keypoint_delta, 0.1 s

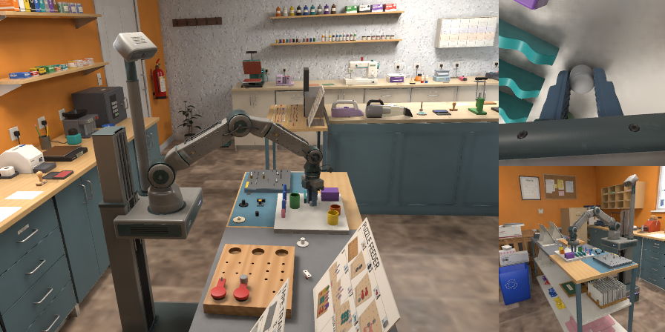R 251 770 1624, 0 100 -1, 44 0 -90, 24. Base. Camera 814, -1 34 94, 100 4 0

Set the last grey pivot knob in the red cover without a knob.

R493462490505500491497500509 B500500500
